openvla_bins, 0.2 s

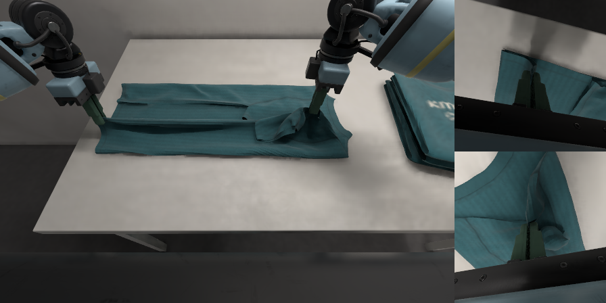R 217 -110 484, 0 67 75, -25 72 -64, 3. L -324 -84 495, 1 68 73, 0 -73 68, 4. Base. Head 0 57. Camera 1230, 0 -54 -84

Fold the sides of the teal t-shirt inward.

128 127 142 122 139 140 5 128 129 137 120 128 128 7 128 128 128 128 128
